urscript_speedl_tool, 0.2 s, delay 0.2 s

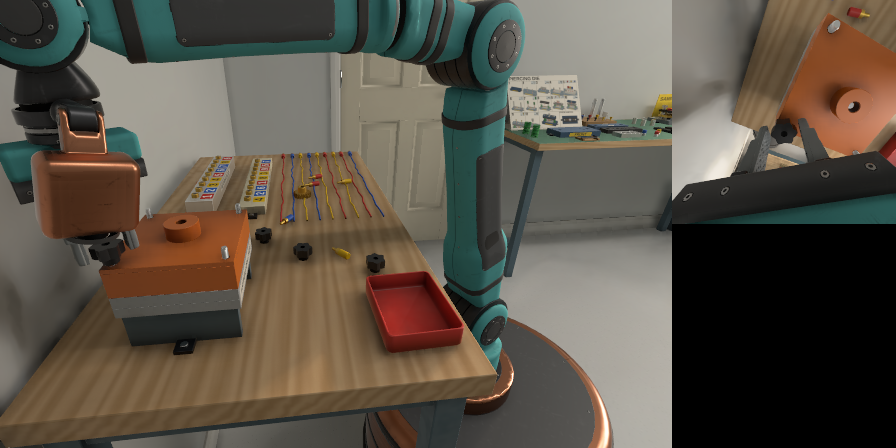R -261 203 354, 0 100 0, 72 -1 69, 40. Camera 349, 0 45 89, 100 1 0

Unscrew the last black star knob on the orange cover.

speedl(in_tool([0.000, 0.001, 0.002, -0.02, 0.02, 1.49]), a=5)
rq_move(163)
